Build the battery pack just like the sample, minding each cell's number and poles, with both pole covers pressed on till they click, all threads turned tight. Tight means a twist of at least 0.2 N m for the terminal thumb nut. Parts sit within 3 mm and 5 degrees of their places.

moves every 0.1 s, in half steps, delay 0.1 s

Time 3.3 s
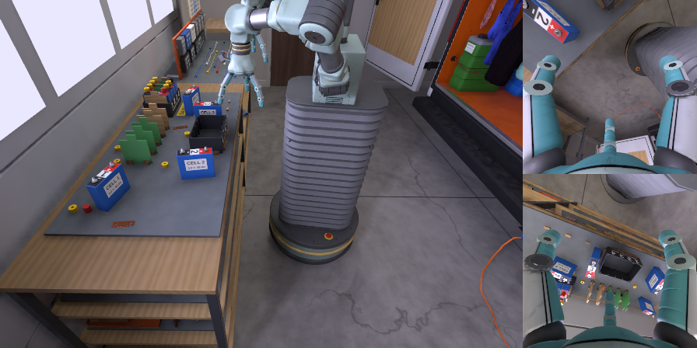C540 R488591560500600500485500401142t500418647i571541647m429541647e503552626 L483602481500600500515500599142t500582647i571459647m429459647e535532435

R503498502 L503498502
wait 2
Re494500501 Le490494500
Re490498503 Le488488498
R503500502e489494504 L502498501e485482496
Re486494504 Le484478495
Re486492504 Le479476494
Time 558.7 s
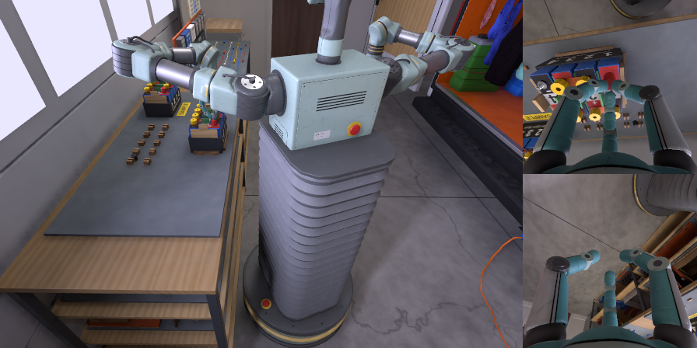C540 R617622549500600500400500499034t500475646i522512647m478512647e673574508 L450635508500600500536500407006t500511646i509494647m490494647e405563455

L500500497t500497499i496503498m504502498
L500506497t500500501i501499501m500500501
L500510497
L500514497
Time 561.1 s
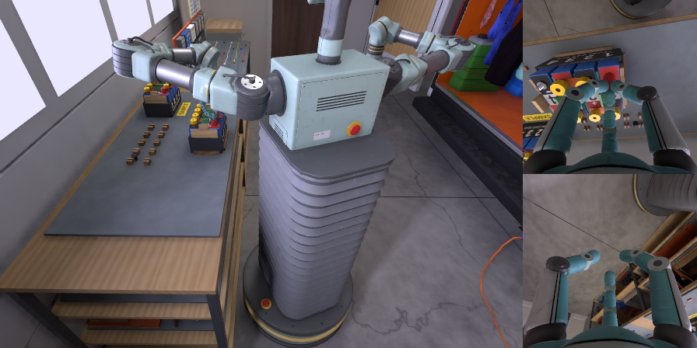C540 R617622549500600500400500499034t500475646i522512647m478512647e673574508 L450635508500600500536500407005t500511647i509495647m491495647e405563456

Lt500512500i511494500m489494500
hold
hold
hold
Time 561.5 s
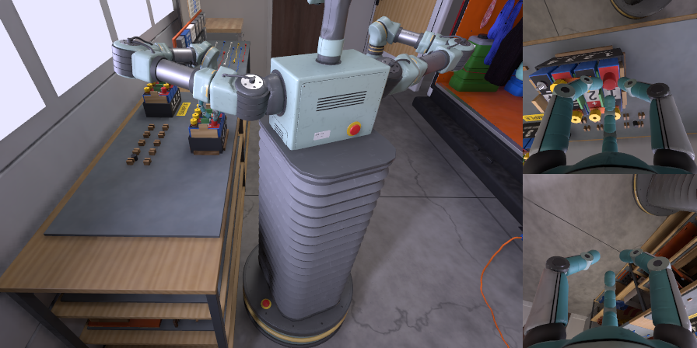C540 R617622549500600500400500499034t500475646i522512647m478512647e673574508 L450635508500600500536500407029t500522647i519489647m481489647e405563456

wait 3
L498500499
hold
L500504497
L500508497
L500514497
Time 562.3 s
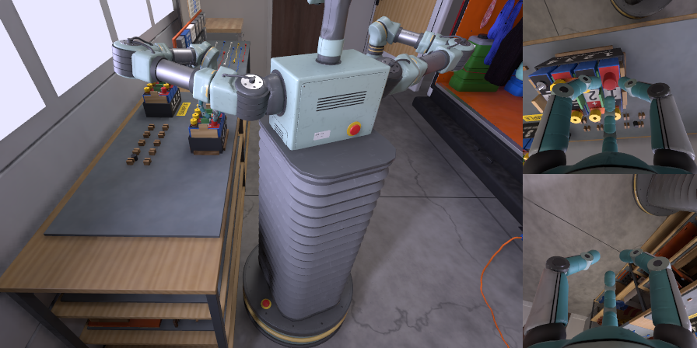C540 R617622549500600500400500499034t500475646i522512647m478512647e673574508 L450636508500600500536500407030t500523647i520489647m480489647e405563456

L500518497
L500520497
L500520497
L500514497
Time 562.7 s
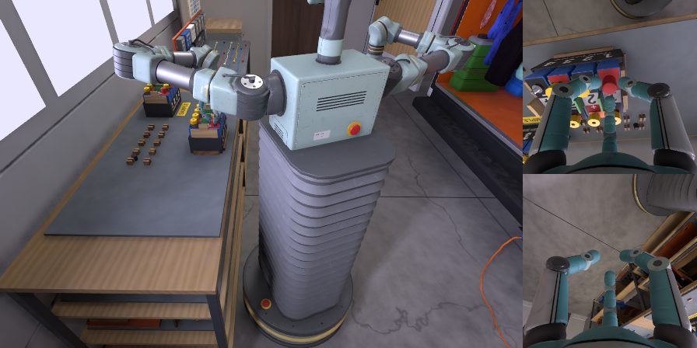C540 R617622549500600500400500499034t500475646i522512647m478512647e673574508 L450639508500600500536500407030t500523647i520489647m480489647e405565456

L500508497
hold
hold
hold
Lt500495500i496502500m504503500
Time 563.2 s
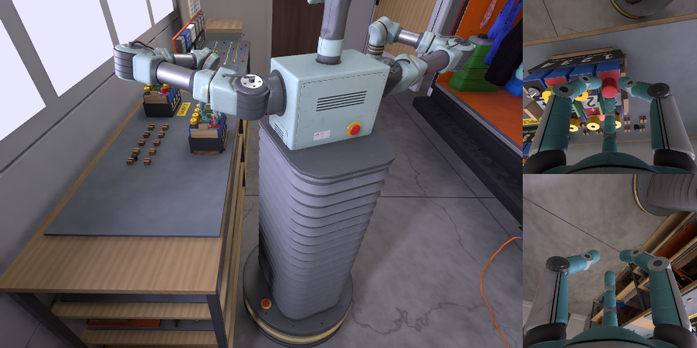C540 R617622549500600500400500499034t500475646i522512647m478512647e673574508 L450640508500600500536500407030t500523647i520489647m480489647e405566456

Li495503500m505503500
Lt500494500
Lt500494500i495503500m505503500
Lt500498499i497502499m503502499
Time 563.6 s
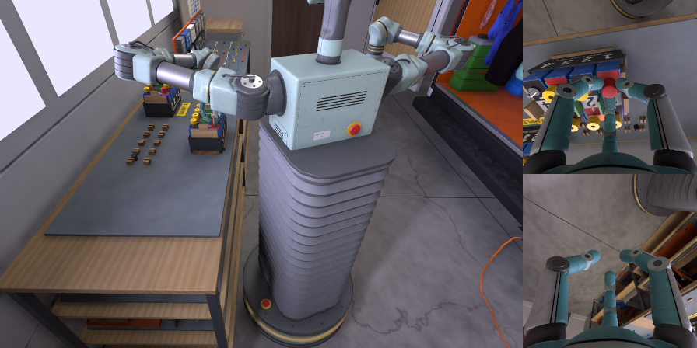C540 R617622549500600500400500499034t500475646i522512647m478512647e673574508 L450640508500600500536500407021t500518647i516490648m484491648e405566456

Lt500497498i495503497m506503497
hold
L500496497
L500492497m504502498
L501490498
L501488498
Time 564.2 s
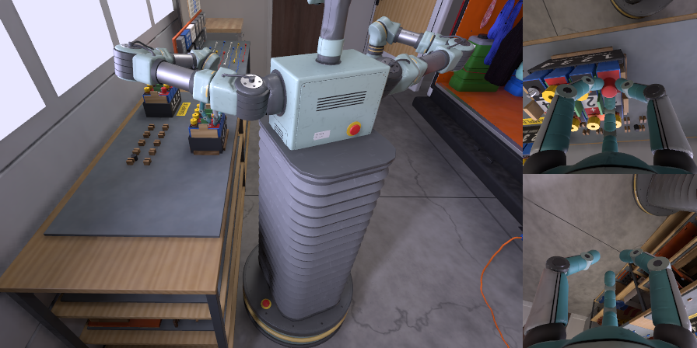C540 R617622549500600500400500499034t500475646i522512647m478512647e673574508 L450640508500600500536500407020t500518647i517491647m484491647e405566456

hold
L500490497
hold
hold
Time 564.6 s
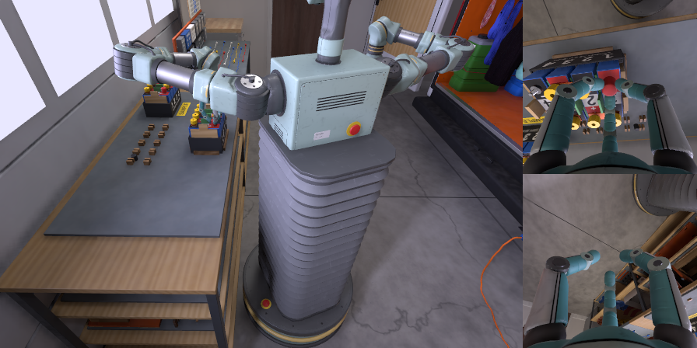C540 R617622549500600500400500499034t500475646i522512647m478512647e673574508 L450639508500600500536500407020t500517647i516491646m485491647e405565456

hold
Li497502499m503502498
Lt500499500i499501500m501501500
Lt500501500i501500500m499500500
Lt500502500i502499500m498499500
Lt500504500i503498500m497498500
Lt500505500i504498500m496497500
Lt500511500i509495500m491494500
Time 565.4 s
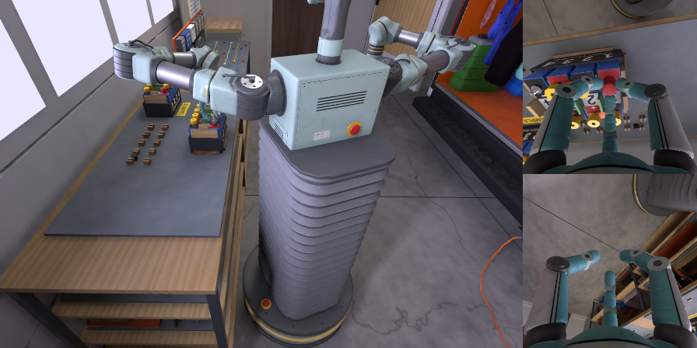C540 R617622549500600500400500499034t500475646i522512647m478512647e673574508 L450639508500600500536500407025t500520647i518490647m483490647e405565456

Lt500509500i507496500
hold
hold
Li501499500
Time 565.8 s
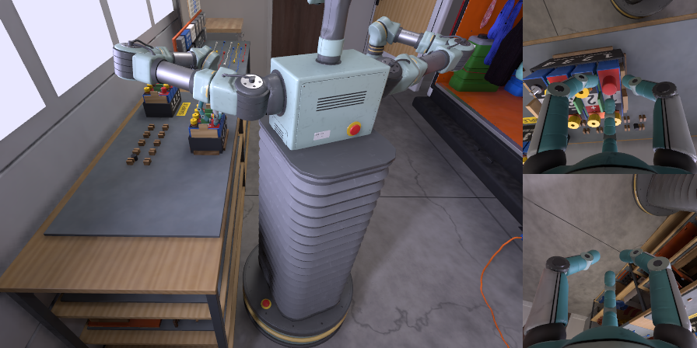C540 R617622549500600500400500499034t500475646i522512647m478512647e673574508 L450639508500600500536500407043t500530647i525486647m475485647e405565456

hold
L500494497
L500478497
L497454498500498500500
L487424494500490500500
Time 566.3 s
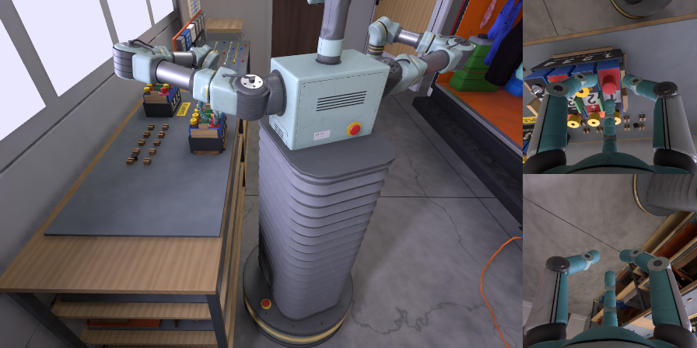C540 R617622549500600500400500499034t500475646i522512647m478512647e673574508 L450635508500600500537500407044t500530647i526485647m474485647e405564456

L466408491500476500500
L432434482500452500500
L397476475500426500500
L372520468500408500500
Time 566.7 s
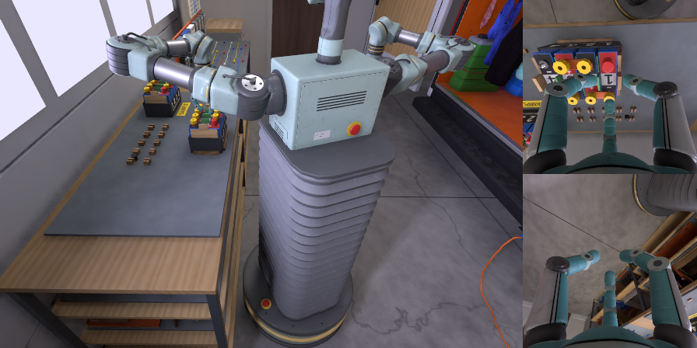C540 R617622549500600500400500499034t500475646i522512647m478512647e673574508 L442626507500600500555500416044t500530647i526485647m474485647e403560447

L361546466500400500500e479542417
L356558465500400500500e484544426
L358562467500398500500e488542434
L359564465499398502500
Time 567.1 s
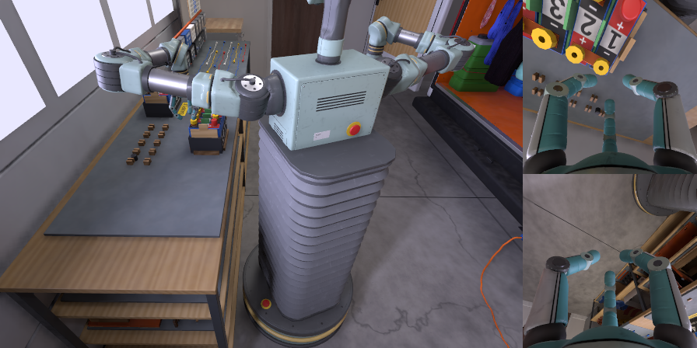C540 R616622549500600500400500499034t500475646i522512647m478512647e673574508 L420634502501600500590499457044t500530647i526485647m474485647e400567434

L359564465499398502500
L359564465500398503500
L358564464500398503500
L359562465502398501500
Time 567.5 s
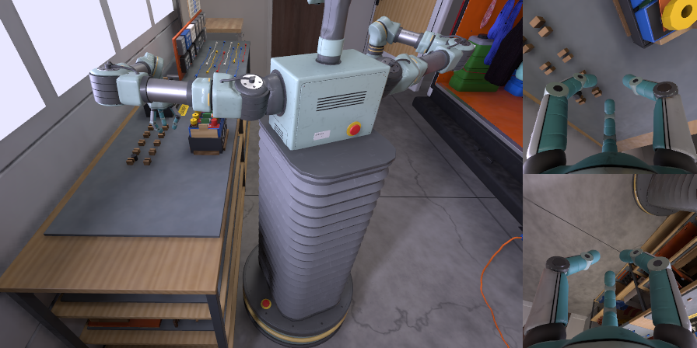C540 R617622549500600500400500499034t500475646i522512647m478512647e673574508 L398644497500600500599500512044t500530647i526485647m474485647e399573427

L361562466502400501500
L365560467502404501500
L376556470500412503500
L400548475500428503500
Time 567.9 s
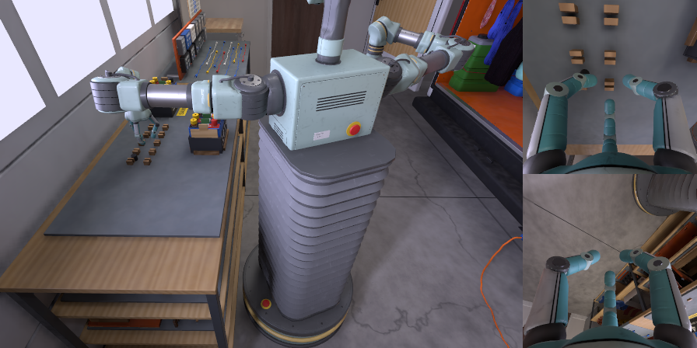C540 R616622549500600500400500499034t500475646i522512647m478512647e673574508 L376654492501600500579499561044t500530647i526485647m474485647e399578428

L428540481500448503500
L460528489502470501500
L482520494500486500500
L495510496500494500500
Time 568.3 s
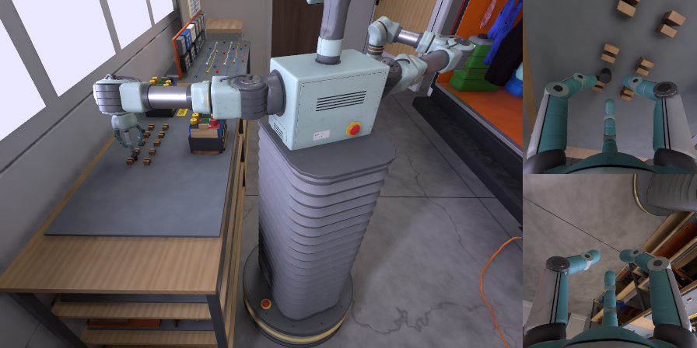C540 R616622549500600500400500499034t500475646i522512647m478512647e673574508 L367660490500600500563500578044t500530647i526485647m474485647e399580431

L500506497
hold
hold
hold
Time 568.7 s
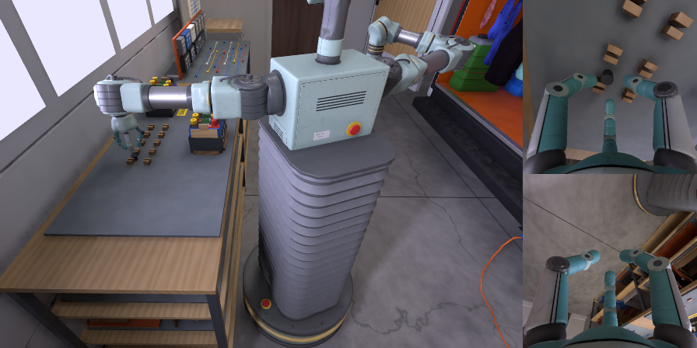C540 R616622549500600500400500499034t500475646i522512647m478512647e673574508 L366661489500600500562500578044t500530647i526485647m474485647e399581431

hold
hold
L503496500
L504496501
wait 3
L503508500
L503520500
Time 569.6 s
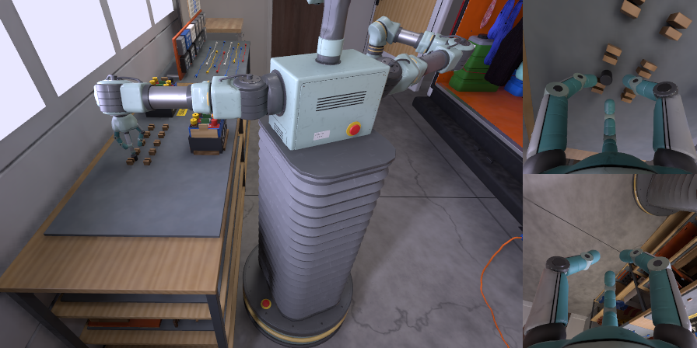C540 R616622549500600500400500499034t500475646i522512647m478512647e673574508 L367661490500600500562500578044t500530647i526485647m474485647e399581431

L504532501
L503538500
L503538500
L501534498
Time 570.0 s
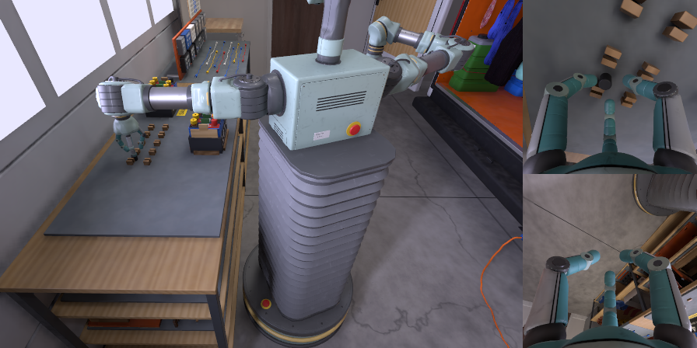C540 R616622549500600500400500499034t500475646i522512647m478512647e673574508 L367666490500600500562500578044t500530647i526485647m474485647e400583433

L501522498
hold
hold
hold
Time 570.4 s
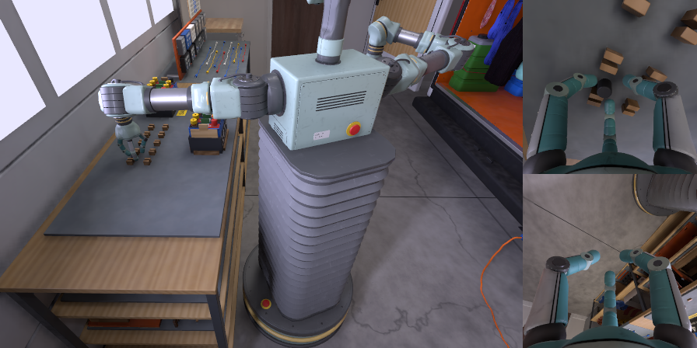C540 R616622549500600500400500499034t500475646i522512647m478512647e673574508 L367670490500600500562500578044t500530647i526485647m474485647e400584434

hold
Lt500495500i495503500m505503500
hold
Lt500495500
Lt500495500i495503500m505503500
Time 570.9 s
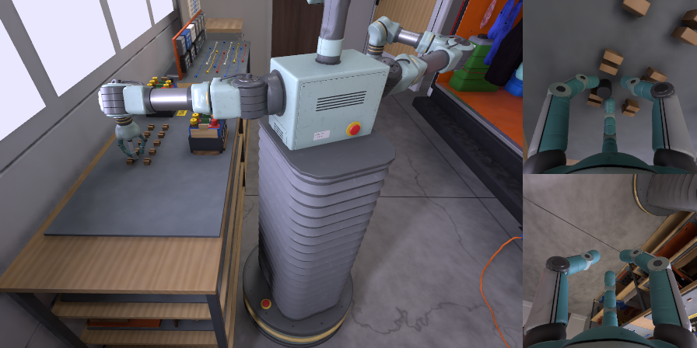C540 R616622549500600500400500499034t500475646i522512647m478512647e673574508 L367670490500600500562500578035t500525647i522487647m478487647e400584434

Lt500495500i495503500m505503500
Lt500495500i495503500m505503500
Lt500495500i495503500m505503500
Lt500495500i499500500m501500500
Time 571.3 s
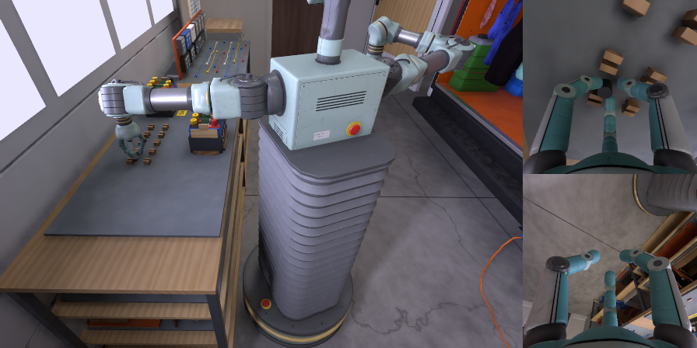C540 R616622549500600500400500499034t500475646i522512647m478512647e673574508 L367670490500600500562500578024t500519647i518491648m482490648e400584434

Lt500495500i499500499
Lt500495500
Lt500495500m501500499
Lt500495500m501500499
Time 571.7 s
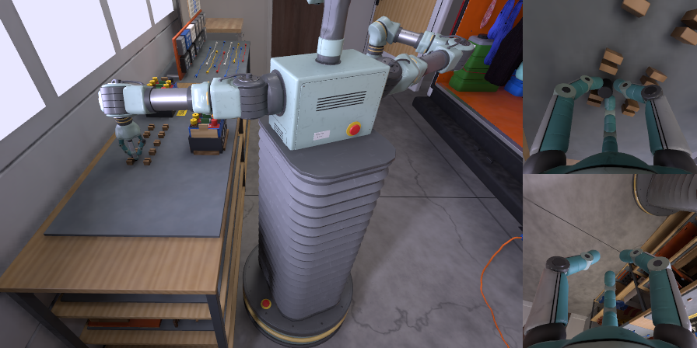C540 R616622549500600500400500499034t500475646i522512647m478512647e673574508 L367670490500600500562500578021t500514647i518490647m482490647e400584434

Lt500495500
Lt500495500
Lt500494500
Lt500498499i497501499m503501499
